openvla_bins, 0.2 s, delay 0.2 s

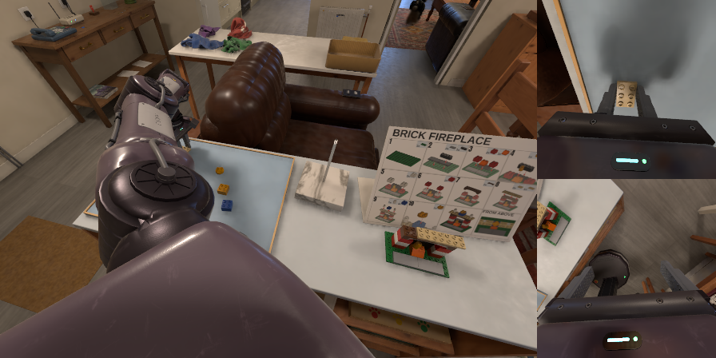R 517 237 168, 4 63 78, 51 66 -56, 110. L -337 -122 891, 0 64 77, -40 71 -58, 31. Base. Head 54 50. Camera 634, 0 -63 -77

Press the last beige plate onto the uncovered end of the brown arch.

128 128 128 128 128 128 255 131 125 123 128 128 128 0 128 128 128 128 128
